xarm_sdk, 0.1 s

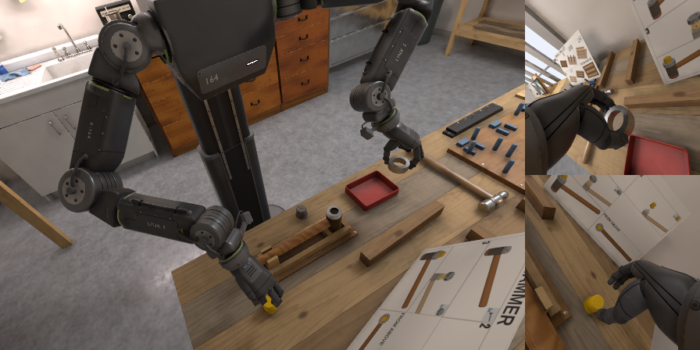R 489 -205 87, 0 0 -100, 97 24 0, 44, tips 13 11 104, 20 67 105, 6 68 105, -8 34 56, -18 33 50. L 461 254 168, 0 0 -100, -81 -58 0, 41, tips 13 -11 105, 20 -65 105, 5 -63 106, -9 -36 47, -18 -35 43. Base. Camera 738 -272 688, -65 31 -70, 55 82 -15
right.set_servo_cartesian([488.5, -205.1, 86.6, -179.8, -0.1, 104.1])
right.set_gripper_position(460)
right.move_thumb(12.9, 11.1, 104.5)
right.move_index(20.5, 67.1, 105.1)
right.move_middle(5.6, 67.6, 105.5)
right.move_ring(-8.0, 33.8, 55.8)
right.move_little(-18.1, 33.1, 49.9)
left.set_servo_cartesian([461.0, 254.5, 168.0, -179.9, 0.1, -54.6])
left.set_gripper_position(430)
left.move_thumb(12.6, -11.0, 104.5)
left.move_index(19.8, -65.2, 105.4)
left.move_middle(5.1, -63.5, 105.7)
left.move_ring(-8.9, -36.1, 46.8)
left.move_little(-18.3, -35.1, 42.6)
base.move(0.0, 0.0, 0.0)

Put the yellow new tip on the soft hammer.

right.set_servo_cartesian([490.6, -208.7, 83.9, -180.0, 0.1, 104.1])
right.move_thumb(12.9, 11.2, 104.5)
right.move_index(20.4, 66.4, 105.1)
right.move_ring(-8.0, 33.8, 55.9)
right.move_little(-18.0, 33.1, 49.9)
left.set_servo_cartesian([460.8, 254.6, 168.3, -179.9, 0.1, -54.6])
left.set_gripper_position(276)
left.move_thumb(13.4, -31.9, 100.5)
left.move_index(19.0, -55.0, 103.4)
left.move_middle(5.1, -53.7, 103.2)
left.move_ring(-9.0, -36.3, 46.5)
left.move_little(-17.9, -35.1, 42.7)
base.move(-0.1, 0.1, 0.0)
